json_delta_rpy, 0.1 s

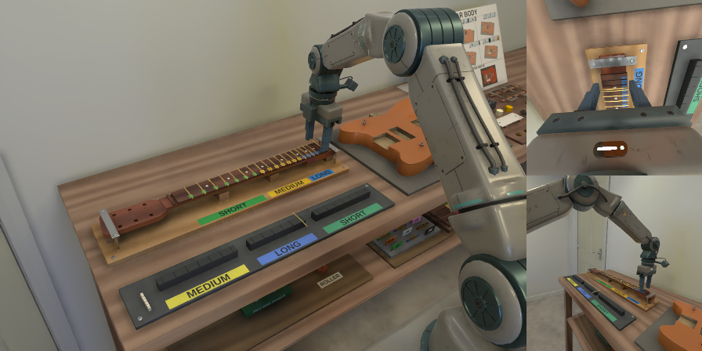R 671 -183 66, 1 0 -100, -100 0 -1, 54. Base. Camera -46 468 650, 67 -45 -59, -54 -84 3

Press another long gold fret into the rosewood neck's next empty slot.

{"arm": {"position": {"x": 0.5, "y": 0.0, "z": -4.2}, "grip": 0.40}}
